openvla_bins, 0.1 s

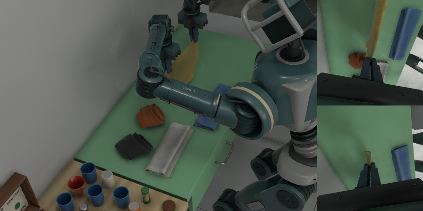R 146 -274 2024, 13 74 66, 83 29 -48, 5. L 34 -138 1896, 13 74 66, 83 27 -48, 4. Base. Camera 2174, -8 -72 -68

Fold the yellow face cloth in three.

128 128 128 128 128 128 0 128 128 128 128 128 128 0 128 128 128
